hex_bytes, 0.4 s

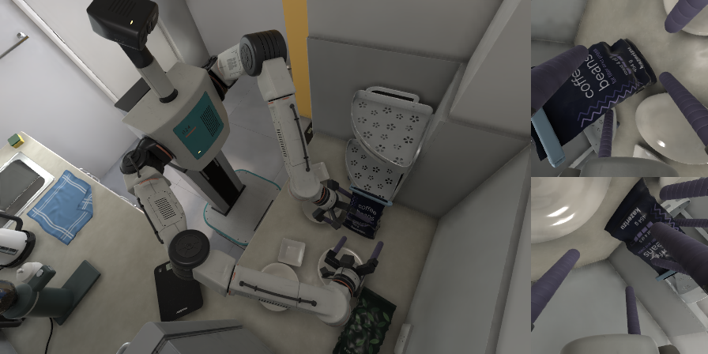R 139 871 183, 50 55 67, -80 0 60, 116. L 126 872 310, 63 77 -13, -74 53 -43, 116. Camera 974, -18 86 48, 98 21 0

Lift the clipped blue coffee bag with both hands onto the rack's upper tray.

8008008008008008000007DC7E296F8047F87F0584
